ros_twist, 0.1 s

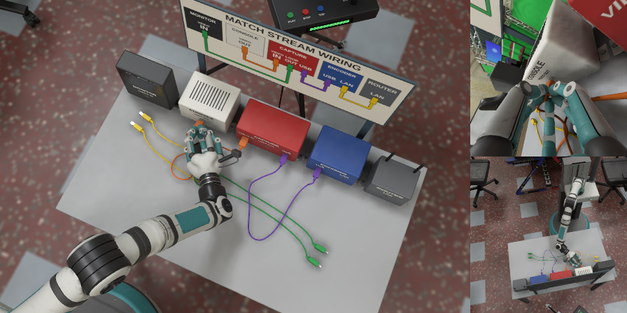R 798 -127 51, 77 61 -19, -42 26 -87, 12, tips 0 -14 147, 13 -4 146, 8 11 146, -7 13 147, -13 -6 146. Base. Camera 398 -438 1403, 27 13 -95, 43 -90 0

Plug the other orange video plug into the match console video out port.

twist: {linear: {x: 0.000, y: 0.000, z: 0.000}, angular: {x: -0.09, y: 0.01, z: -0.34}}
gripper: {position: 0.009}
thumb: {thumb_x: 0.000, thumb_y: 0.000, thumb_z: 0.000}
index: {index_x: 0.000, index_y: 0.000, index_z: 0.000}
middle: {middle_x: 0.000, middle_y: 0.000, middle_z: 0.000}
ring: {ring_x: 0.000, ring_y: 0.000, ring_z: 0.000}
little: {little_x: 0.000, little_y: 0.000, little_z: 0.000}
cmd_vel: {linear: {x: 0.000, y: 0.000}, angular: {z: 0.00}}
